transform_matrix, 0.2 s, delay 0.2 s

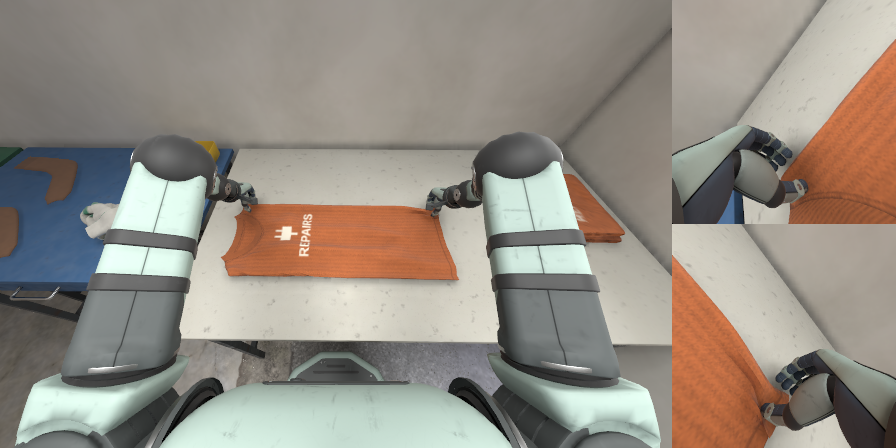R 612 -323 26, 0 0 -100, 100 -2 0, 29, tips 13 18 105, 17 60 105, 4 61 105, -11 61 102. L 629 290 30, -1 1 -100, -100 2 1, 30, tips 13 -18 104, 18 -61 105, 3 -61 105, -11 -61 102. Base. Head 0 54. Camera 129 0 609, 59 0 -81, 0 -100 0
right matrix: 0.018 1.000 -0.001 0.612 1.000 -0.018 -0.003 -0.323 -0.003 -0.001 -1.000 0.026; gripper: 0.029; thumb: 0.013 0.018 0.105; index: 0.017 0.060 0.105; middle: 0.004 0.061 0.105; ring: -0.011 0.061 0.102
left matrix: -0.018 -1.000 -0.010 0.629 -1.000 0.018 0.010 0.290 -0.010 0.010 -1.000 0.030; gripper: 0.030; thumb: 0.013 -0.018 0.104; index: 0.018 -0.061 0.105; middle: 0.003 -0.061 0.105; ring: -0.011 -0.061 0.102
base: 0.000 0.000 0.000
head: -0.001 0.942

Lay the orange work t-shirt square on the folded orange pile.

right matrix: 0.017 1.000 -0.001 0.611 1.000 -0.017 -0.003 -0.322 -0.003 -0.001 -1.000 0.036; gripper: 0.032; thumb: 0.013 0.017 0.105; index: 0.017 0.062 0.105; middle: 0.004 0.062 0.105; ring: -0.011 0.062 0.102
left matrix: -0.018 -1.000 -0.010 0.629 -1.000 0.018 0.010 0.290 -0.010 0.010 -1.000 0.040; gripper: 0.033; thumb: 0.013 -0.017 0.105; middle: 0.003 -0.062 0.105; ring: -0.011 -0.062 0.102
